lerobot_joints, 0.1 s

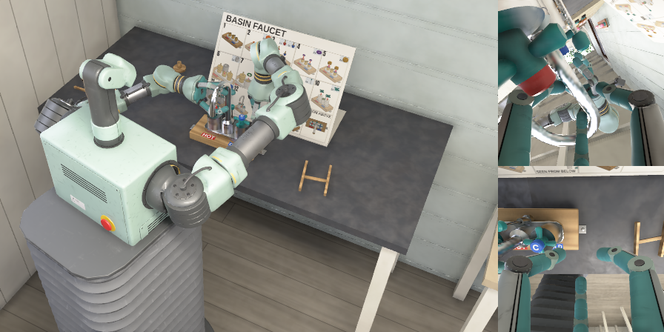R joints 102 9 -107 67 -103 97 -46, 590 -41 1004, 0 -1 -100, -33 -95 0, 50, tips 0 -32 146, 29 17 146, -29 17 146. L joints 40 34 -34 81 -65 66 -7, 574 89 1025, 19 -98 5, 98 19 0, 52, tips 0 32 147, 30 -16 147, -32 -17 147. Torso joints 383. Base. Camera -598 -828 2205, 58 40 -71, 60 -80 3
{"right_j1.pos": 102.4, "right_j2.pos": 9.5, "right_j3.pos": -107.2, "right_j4.pos": 67.0, "right_j5.pos": -102.8, "right_j6.pos": 97.5, "right_j7.pos": -46.3, "right_grip.pos": 35, "right_thumb_x.pos": 0.0, "right_thumb_y.pos": -32.5, "right_thumb_z.pos": 146.4, "right_index_x.pos": 28.6, "right_index_y.pos": 16.7, "right_index_z.pos": 146.4, "right_middle_x.pos": -28.7, "right_middle_y.pos": 16.6, "right_middle_z.pos": 146.4, "left_j1.pos": 40.1, "left_j2.pos": 33.7, "left_j3.pos": -34.1, "left_j4.pos": 81.2, "left_j5.pos": -65.3, "left_j6.pos": 66.4, "left_j7.pos": -6.9, "left_grip.pos": 36, "left_thumb_x.pos": 0.0, "left_thumb_y.pos": 31.7, "left_thumb_z.pos": 146.9, "left_index_x.pos": 29.9, "left_index_y.pos": -16.2, "left_index_z.pos": 146.7, "left_middle_x.pos": -31.6, "left_middle_y.pos": -16.6, "left_middle_z.pos": 146.9, "t1.pos": 382.9, "forward.pos": 0.0, "left.pos": 0.0, "turn_left.pos": 0.0}

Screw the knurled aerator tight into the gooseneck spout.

{"right_j1.pos": 102.4, "right_j2.pos": 9.5, "right_j3.pos": -107.2, "right_j4.pos": 67.0, "right_j5.pos": -102.9, "right_j6.pos": 97.5, "right_j7.pos": -46.3, "right_grip.pos": 35, "right_thumb_x.pos": 0.0, "right_thumb_y.pos": -32.7, "right_thumb_z.pos": 146.4, "right_index_x.pos": 29.0, "right_index_y.pos": 16.8, "right_index_z.pos": 146.5, "right_middle_x.pos": -28.9, "right_middle_y.pos": 16.8, "right_middle_z.pos": 146.5, "left_j1.pos": 40.1, "left_j2.pos": 33.8, "left_j3.pos": -34.1, "left_j4.pos": 81.2, "left_j5.pos": -65.3, "left_j6.pos": 66.4, "left_j7.pos": -6.8, "left_grip.pos": 34, "left_thumb_x.pos": 0.0, "left_thumb_y.pos": 31.5, "left_thumb_z.pos": 146.9, "left_index_x.pos": 28.1, "left_index_y.pos": -15.9, "left_index_z.pos": 147.1, "left_middle_x.pos": -28.0, "left_middle_y.pos": -15.2, "left_middle_z.pos": 147.1, "t1.pos": 382.8, "forward.pos": 0.2, "left.pos": 0.0, "turn_left.pos": 0.0}
